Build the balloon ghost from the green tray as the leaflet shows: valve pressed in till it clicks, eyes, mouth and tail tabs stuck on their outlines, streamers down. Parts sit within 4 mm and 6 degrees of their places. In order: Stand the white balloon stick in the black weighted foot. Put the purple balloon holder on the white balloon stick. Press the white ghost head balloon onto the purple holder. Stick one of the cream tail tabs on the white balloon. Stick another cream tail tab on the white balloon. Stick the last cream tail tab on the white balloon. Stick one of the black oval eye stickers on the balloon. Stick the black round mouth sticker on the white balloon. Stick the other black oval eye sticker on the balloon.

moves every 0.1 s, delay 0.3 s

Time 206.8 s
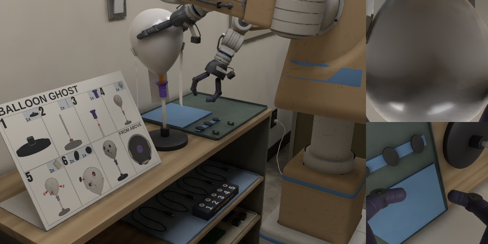C521 R520613604456588485432456441050t500466632i500533632e604538616 L485549572437551558432500427126t500590635i500412637e500507488

R509510492521491488500
R502515496513495493500
R498518499505499497500
R499511500
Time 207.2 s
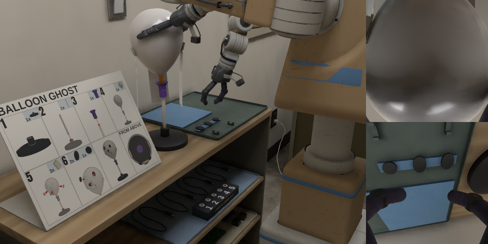C521 R527617601470595511441491420050t500466632i500533632e595536611 L485549572437551558432500427126t500590635i500412637e500507488

hold
hold
hold
hold
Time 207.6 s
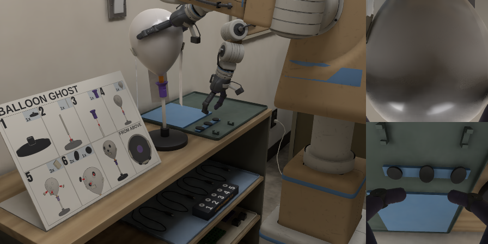C521 R527623602474595517443500418050t500466632i500533632e592539609 L485549572437551558432500427126t500590635i500412637e500507488

R498506501t500505499i500495499
R495513502
R495516503501499500500 Lt500498502i500505503
R496516503t500502499i500496499
R497514501t500504499i500497499
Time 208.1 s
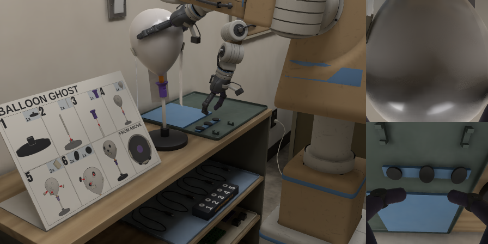C521 R526626602475595517443500418045t500469631i500531632e591540608 L485549572437551559432500427126t500590635i500412637e500507488

R498512501500500500500t500506498i500494497
R500509500t500502499i500498499
R501506499t500502499i500495498
R500502499t500498501i500501501
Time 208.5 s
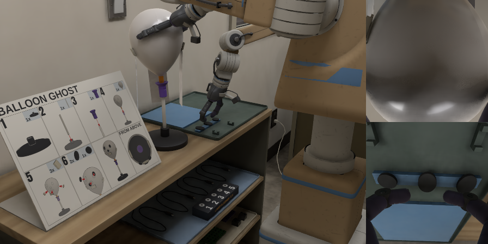C521 R524633604475595518444500417036t500474630i500526630e590544605 L485549572437551558432500427126t500591635i500412637e500507488

hold
Ri500503502
hold
hold
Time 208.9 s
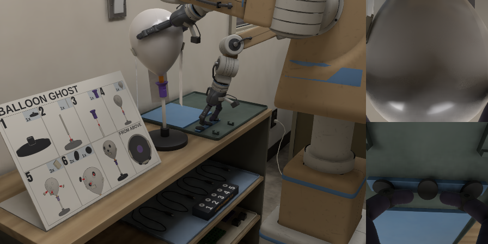C521 R524636604475595518444500417033t500475630i500524630e589545604 L485549572437551558432500427126t500591635i500412637e500507488

hold
R501498499
R502498499
hold
R501498499
hold
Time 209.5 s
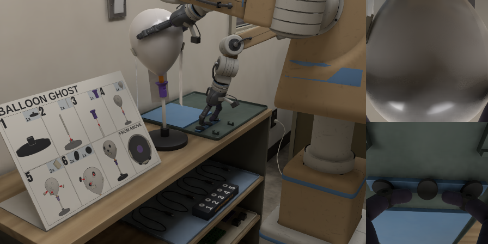C521 R524635604475595518444500417035t500474630i500526631e590545604 L485549572437551559432500427126t500591635i500412637e500507488

hold
Rt500506500i500495500
hold
Rt500505500i500495500
Ri500495500
Rt500501500i500495500
Rt500497500i500495500
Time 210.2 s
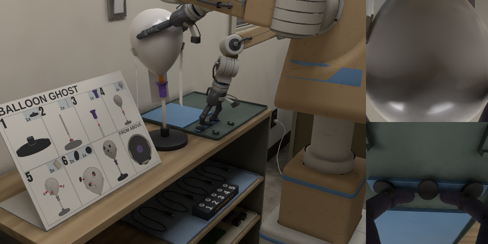C521 R524635604475595518444500417026t500479630i500522631e590545604 L485549572437551559432500427126t500591635i500412637e500507488

Rt500498500i500498499
Rt500501499i500495497
Rt500505497i500492495
Rt500508497i500490495
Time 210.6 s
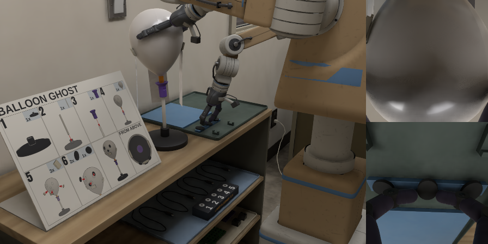C521 R524635604474595518444500417023t500479630i500518631e590545604 L485549572437551559432500427126t500591635i500412637e500507488

hold
hold
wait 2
R500489499
R500480499
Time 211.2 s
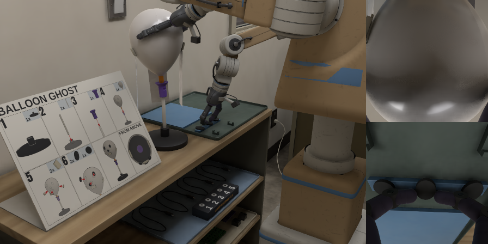C521 R524635604475595518444500417020t500480630i500516630e590545604 L485549572437551559432500427126t500591635i500412637e500507488

R501475499500500501500
R501474498500499502500
R500478497498495507500
R499482495497492511500e524494519
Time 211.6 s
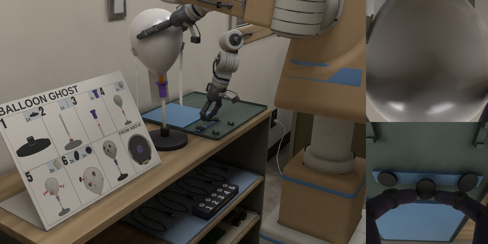C521 R524627604473595518444500417020t500480630i500516630e591542607 L485549572437551559432500427126t500591635i500412637e500507488

R499481494497491514500 L501499499500503500500e495497493
R498479493498490515500 L501499499500507500500e489496486
R496474492498488516500 L500499498501511499500
R495469492498487516500 L500500498501513499500
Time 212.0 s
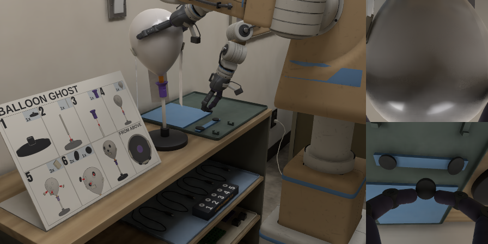C521 R523619602456589511455488412020t500480630i500516630e600539614 L485549572439551560429499429126t500591635i500412637e499506487

R495464493498487516500 L501500498501513499500
R495460494499487515500 L501499498501513500500
R495457496499487515500 L501499499501514500500
R494454496499487515500 L501500499501514499500
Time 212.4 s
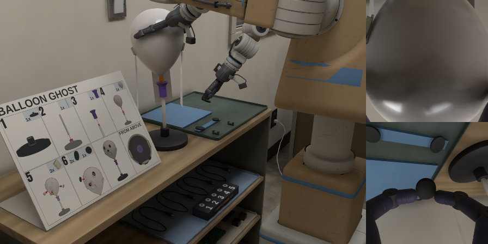C521 R520605599436577499476478405020t500480630i500516630e614537620 L485549572451552570418500443126t500591635i500412637e492506478

R494451496499487515500 L501500498501514499500
R495449497499487515500 L501500498501514499500
R495450499499487515500 L501499499501514500500
R495450499499487515500e511489503 L501499499501514500500
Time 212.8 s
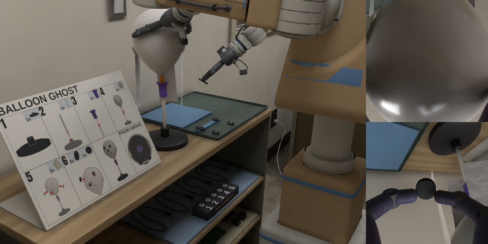C521 R518585597423561485499475403020t500480630i500516630e624532623 L485549572465552578409500459126t500591635i500412637e486508468

R496452499499487515500e509490502 L501500499501511499500
R496452500499487516500e507491502 L501500499501509499500
R497455501498488516500e504496501 L501499499500506499500
R497457501498488516500
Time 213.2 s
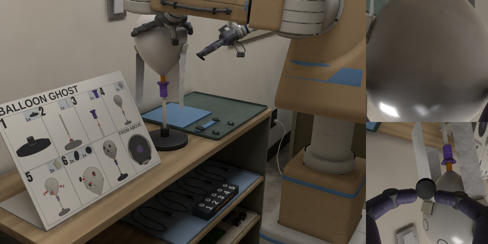C521 R515566597416545471521476405020t500480630i500516630e630528625 L486549573478551583403499475126t500591635i500412637e483510462

R497462501498489515500
R496467501497489516500 L500500498
R496474499497489516500 L500500498501500500500
R494481497497490515500
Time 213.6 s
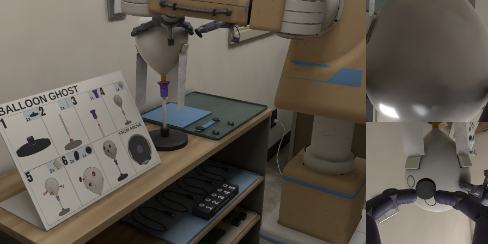C521 R514548598414525455542481411020t500480630i500516630e632526625 L486549573482552584402500480126t500591635i500412637e483511460

R489491492498493511500
R485500488499497505500
R489502490499499502500
hold
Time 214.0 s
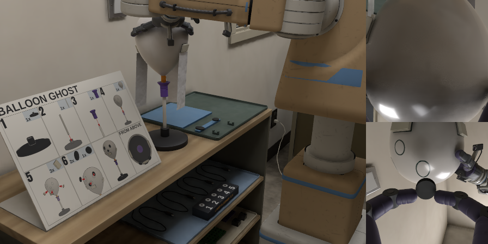C521 R511539596419506442557489419020t500480630i500516630e626530624 L486549573482551584402499480126t500591635i500412637e483511460

hold
hold
R493501497499499502500
R486503495499498504500
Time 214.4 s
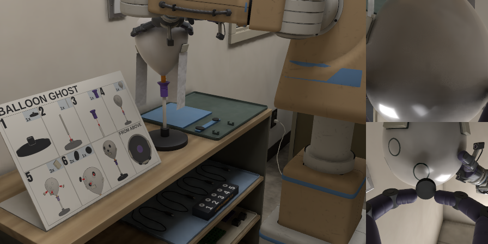C521 R508540594419504441558489419020t500480630i500516630e623531623 L486549573482551584402499480126t500591635i500412637e483511460

R485504493499499503500
R488503492
R493501493500500501500
R495501494
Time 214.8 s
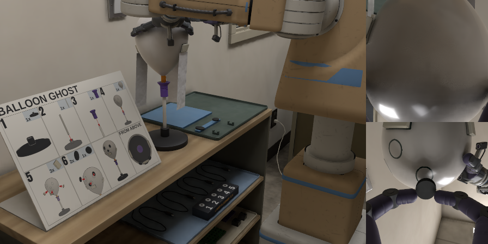C521 R503541593420500440560490421020t500480630i500516630e618534622 L486549573482551584402500480126t500591635i500412637e483511460

R496501494
R496501494
R498500496
hold
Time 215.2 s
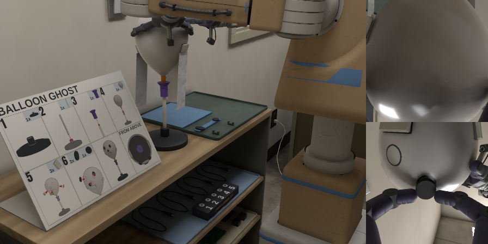C521 R500543591420499439560490421020t500480630i500516630e615535621 L486549573482551584402499480126t500591635i500412637e483511460

hold
R501498499
hold
R500498498
hold
Rt500504498i500494498 L502499499
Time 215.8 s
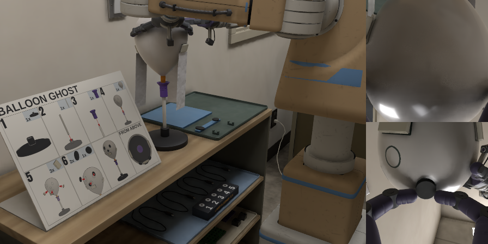C521 R500543591420499440560490421020t500480630i500516630e614535621 L486549573482551584402500479126t500591635i500412637e483511460

Rt500501500i500499500
Rt500498500i500502500
Rt500496500i500504500
Rt500492500i500509500
R501499499t500495500
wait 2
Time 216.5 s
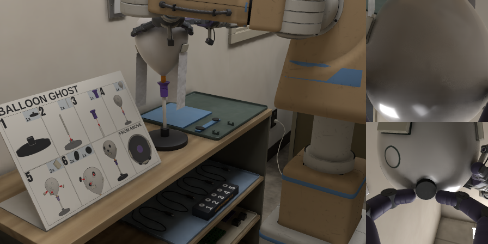C521 R500542590420499440560490421028t500476630i500520630e614535621 L486549573482551584402500480126t500591635i500412637e483511460

hold
hold
R503497500
R509495505
R515493511500500499500
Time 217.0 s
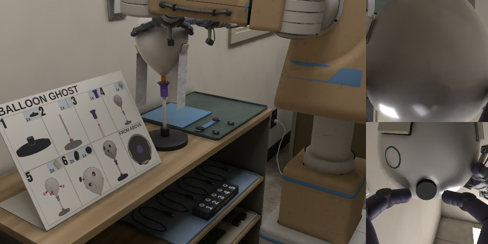C521 R500543591420499440560490421036t500473630i500525630e614535621 L486549573482551584402499480126t500591635i500412637e483511460

R520491514500501497500
R519491513500504493500
R513495509500509486500
R508502505501513480500
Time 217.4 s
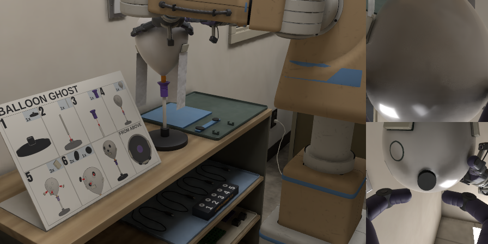C521 R505540595420501440559489420036t500473630i500526630e620533623 L486549573482551584402500480126t500591635i500412637e483511460

R509515504501516476500
R512528504500517476500
R516539505500518476500
R519548507500518476500
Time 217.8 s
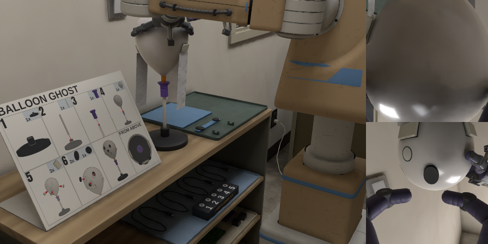C521 R510545599413527459535474410036t500473630i500526630e628526625 L486549573482551584402499480126t500591635i500412637e483511460

R520551507500517478500
R520553506501517479500e495501500
R521555506501516480500e489502499
R521554507501515480500
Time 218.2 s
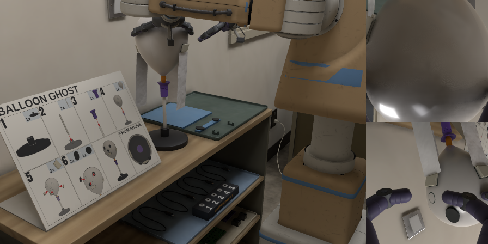C521 R518564603418552478504467406036t500473630i500526630e631525625 L486549573482551584402499480126t500591635i500412637e483511460

R521554507502514480500
R520555507503514479500
R520556507504515477500
R517552507505514476500
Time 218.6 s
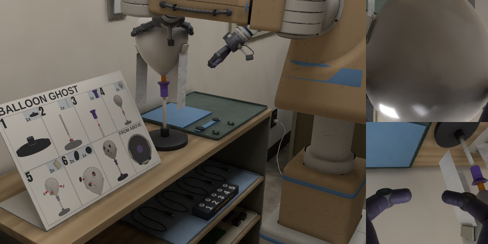C521 R527589607434575496474471408036t500473630i500526630e626527624 L486549573482551584402499480126t500591635i500412637e483511460

R512548506506513476500
R507540505506510479500
R501532503504506487500e464509482
R498522502502502495500e481507489
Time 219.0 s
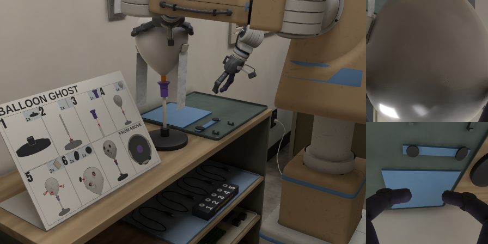C521 R535613611463592512448490415036t500473630i500526630e609532620 L486549573482551584402499480126t500591635i500412637e483511460

hold
R500500499
hold
hold
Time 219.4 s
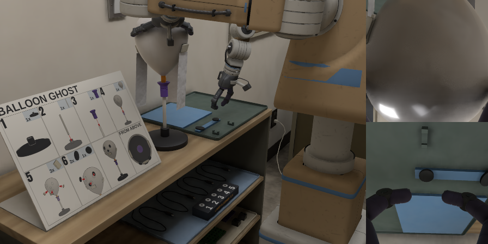C521 R535624613475595517444500417036t500473630i500526630e600535615 L486549572482551584402500480126t500591635i500412637e483511460

R498506501t500501500
R496513503
R495516504501500501500
R495516504
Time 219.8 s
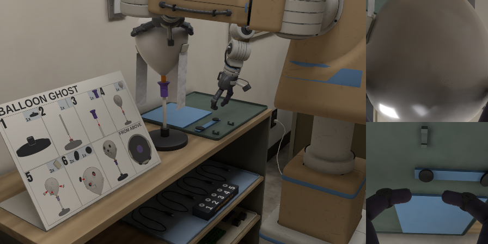C521 R534625613475595517444500417036t500473630i500526630e600536615 L486549572482551584402500480126t500591635i500412637e483511460

R497514503
R499512502
R500509500
R500506499
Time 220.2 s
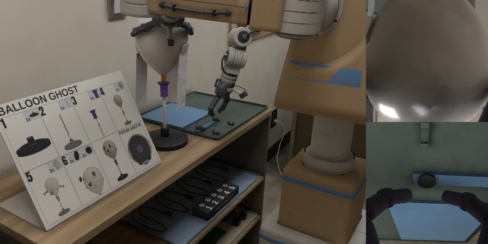C521 R532632615475595517444500417035t500474630i500526630e598540612 L486549572482551584402500480126t500591635i500412637e483511460

R501503499
hold
hold
hold
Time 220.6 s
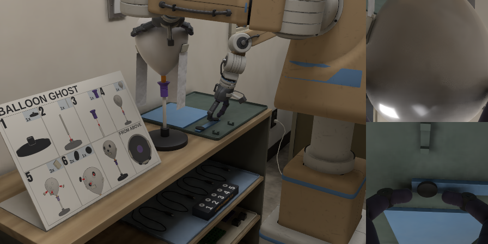C521 R532636615475595517444500417035t500474630i500526630e597542611 L486549572482551584402500480126t500591635i500412637e483511460

Rt500505500i500495500
hold
hold
Rt500502500i500495500
Rt500502500
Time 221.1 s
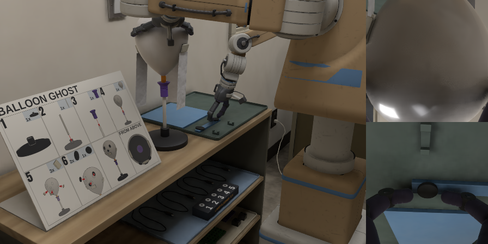C521 R532636615474595517444500417028t500478630i500522630e597542611 L486549572482551584402500480126t500591635i500412637e483511460

Rt500502500i500495500
Rt500503500i500498501
Rt500504500i500501500
Rt500504500i500501500
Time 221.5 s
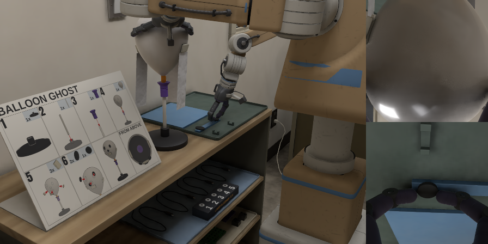C521 R532636615474595517444500417021t500481630i500518631e597542611 L486549572482551584402500480126t500591635i500412637e483511460

Rt500501499i500495498
Rt500502497i500490496
Rt500504496i500487494
hold
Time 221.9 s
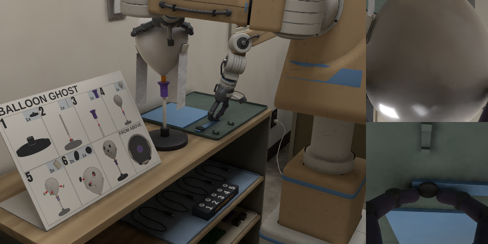C521 R532636615474595518444500417020t500483631i500519631e598542611 L486549573482551584402500480126t500591635i500412637e483511460

Rt500507497i500489495
hold
hold
R501489499t500507496
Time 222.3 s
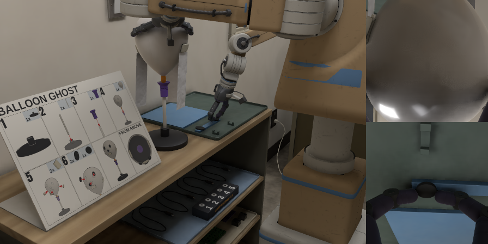C521 R532636615474595518444500417020t500481630i500517631e597542611 L486549572482551584402500480126t500591635i500412637e483511460

R501480499
R501475499500500501500
R500474499500499504500
R499475500499496511500
R499477500499493518500
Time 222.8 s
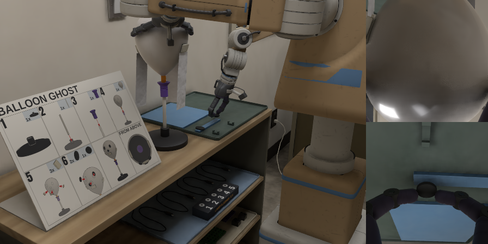C521 R532629615474595518444500417020t500481630i500517631e599539613 L486549573482551584402500480126t500591635i500412637e483511460

R498475498500491525500 L501499500500505500500
R497471494500490529500 L501499499500510500500
R497465491501489530500e553502508 L500500499500514499500
R498459488503488531500e548503503 L500500499500516499500
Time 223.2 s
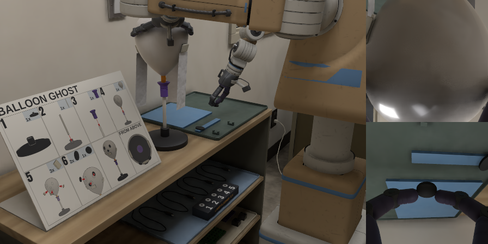C521 R530619615450585514453487413019t500481630i500517631e615537620 L486549573485551584402499482126t500591635i500412637e483511459

R498454486504488531500e541505499 L500500499501517499500
R499451484504489532500e533506497 L501500499501518499500
R500448481504489532500 L501500498501518500500
R500447479505489531500 L501500499500517500500
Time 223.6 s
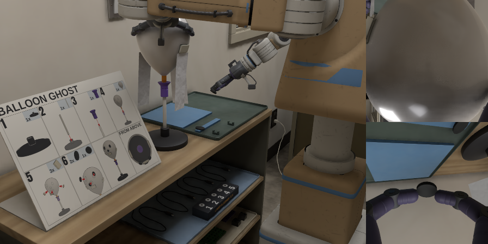C521 R528602610418557505477475406019t500481630i500517631e636538622 L486549573503552586400500504126t500591635i500412637e482512457

R500446478505489532500 L501500499500517499500
R500448477504489532500 L501500499500518499500
R499453477503489531500 L501500499500518499500
R498456477503489532500 L501499499500517499500
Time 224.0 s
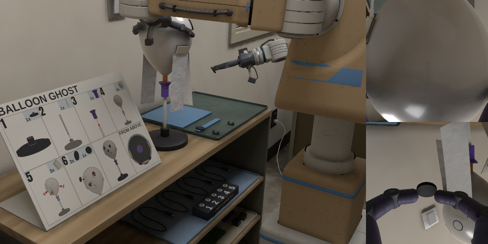C521 R527578601401515493504477403018t500482630i500517631e644541621 L487549573525551582405499530126t500591635i500412637e483512459

R495465481502489531500 L501500499501514499500
R490474483501489529500 L502499498501512500500
R484484484500493520500e463525487 L502499498500507500500
R481491486500497509500
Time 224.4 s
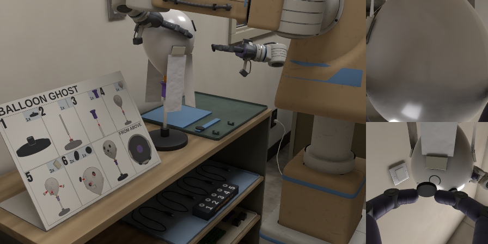C521 R526559593406473477527487405018t500482630i500517631e639549618 L487549573544551574414500551126t500591635i500412637e486509468

R487494491t500504498i500493497
R496497496500500501500t500503499i500495498
hold
hold
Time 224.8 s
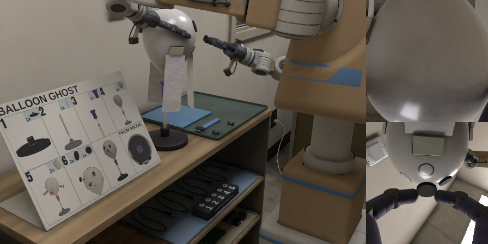C521 R520554588415457470536493407019t500481630i500517631e628556614 L487549572549551571418500557126t500591635i500412637e488508472

hold
hold
R496498498499500502500
R491498497498500505500
R488497495498499506500
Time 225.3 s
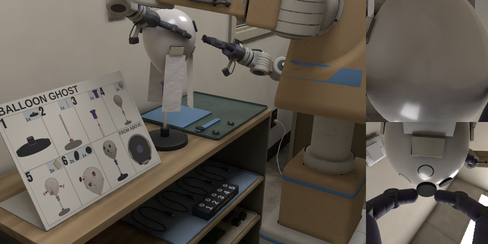C521 R520554588415456471536493407019t500481630i500517631e627556614 L488549572549551571418500557126t500591635i500412637e488508472

R488497495498499505500
R489497495
R491498495499500501500
R493497495
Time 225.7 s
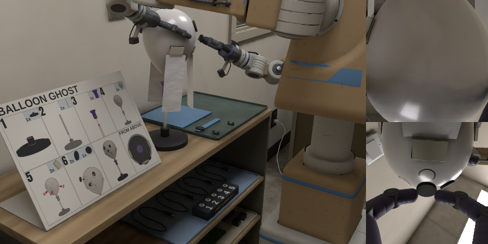C521 R516554587419450471537494407019t500481631i500517631e621561610 L488549572549551571418500557126t500591635i500412637e488508472

R495497496
R495497496
R495498497
hold
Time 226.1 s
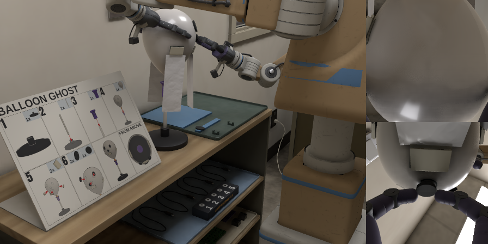C521 R512553585420448471537493408019t500481631i500517631e618562608 L488549572549551571418500557126t500591635i500412637e488508472

Rt500504498i500494497
Rt500505497i500493496
Ri500492496
Rt500504498i500493497
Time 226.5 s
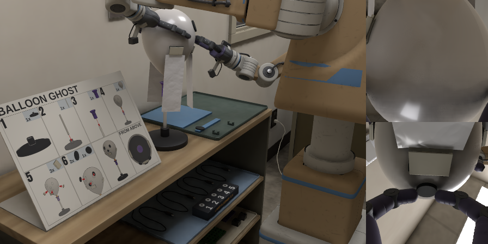C521 R510553585419448471537493408020t500481630i500517631e617562607 L487549572548551571417500556126t500591635i500412637e488508472

Rt500501499i500497499
Rt500499500i500501500
Rt500497500i500503500
Rt500494501i500506501
Rt500491501i500510500
Rt500491502i500508500
Rt500493501i500506500
Ri500501500 Lt500496502i500504502
Rt500498500
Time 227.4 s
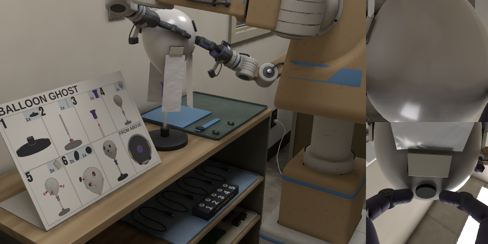C521 R510553585419448471537493408036t500473630i500525631e616562607 L487549572548551571417500556126t500591635i500413637e488508472

Rt500499500
hold
R502498499t500501500
R510499502 Li500503501
R519501506t500501500
R525500508500501497500t500502500 Li500504502
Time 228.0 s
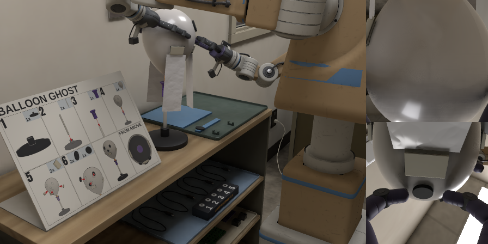C521 R510553585419448472537493407040t500470630i500527631e617562607 L487549572548551571417500556126t500591635i500413638e488508472

R524498510500502493500t500502500 Lt500496502
R514496509499504485500t500502500
R503498506497507477500
R498507503496509473500
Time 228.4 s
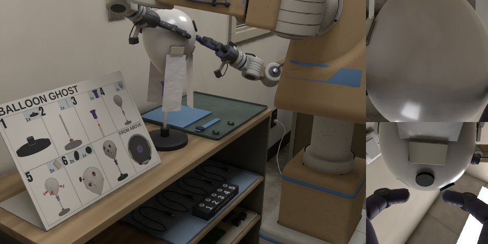C521 R518554588417451473536491407038t500472630i500527631e627558612 L488549572549551571418499557126t500590635i500413637e488508472

R498518501496509470500 Lt500496503i500506504
R498528499496509470500e503479509 Lt500495503i500507504
R499535499496509470500 Li500508504
R500542498496510469500 Lt500494503i500509504
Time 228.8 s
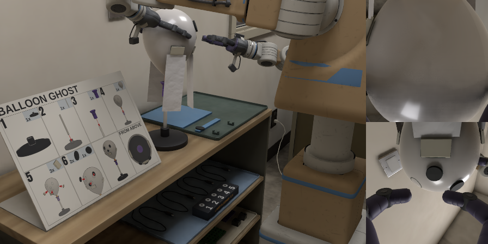C521 R519558591402487486517475405037t500473630i500527631e636547619 L488549573549551571418499557126t500590636i500412637e488508472

R501544497496510469500 Lt500493504i500510505
R501546496497510468500 Li500511505
R501546495498509469500 Lt500492505i500512506
R501547496498509468500e447483498
